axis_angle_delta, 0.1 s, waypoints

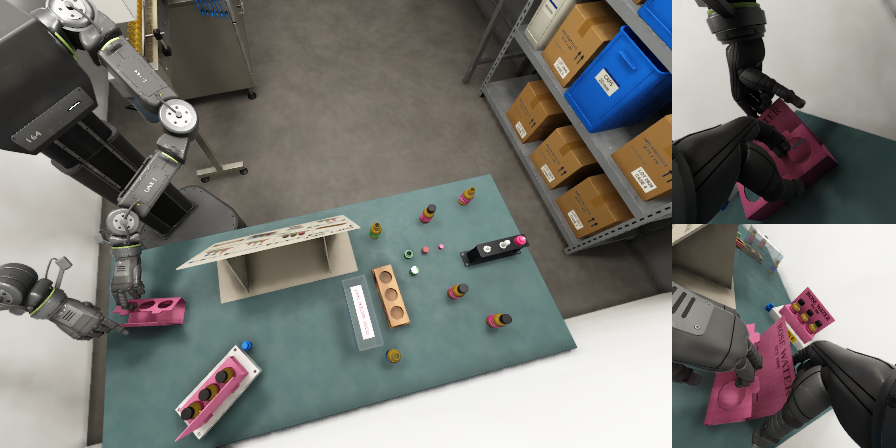R 520 -293 102, 4 -5 -100, 100 7 4, 60, tips 13 -10 103, 13 89 104, 5 36 62, -8 34 56, -18 33 50. L 498 -231 59, 26 -33 -91, -56 71 -42, 38, tips 13 -14 104, 20 -64 105, 5 -64 105, -8 -33 55, -18 -33 50. Base. Camera 1002 -28 853, -22 30 -93, 82 57 -1

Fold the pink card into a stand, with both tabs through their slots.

right position: 0.2 -0.3 -0.6; rotation: 0.49 0.70 -0.52 0.8; gripper: 6.0; thumb: 0.0 0.1 0.0; index: 0.0 0.0 0.0; middle: 0.0 0.1 0.4; ring: 0.0 0.0 0.0; little: 0.0 0.0 -0.2
left position: 0.6 -0.5 -0.8; rotation: 0.94 -0.34 0.09 0.3; gripper: 3.8; thumb: 0.0 0.0 0.0; index: 0.0 0.0 0.0; middle: 0.0 0.0 0.1; ring: 0.0 0.0 0.0; little: 0.0 0.0 0.0
base: 0.0 0.0 0.0
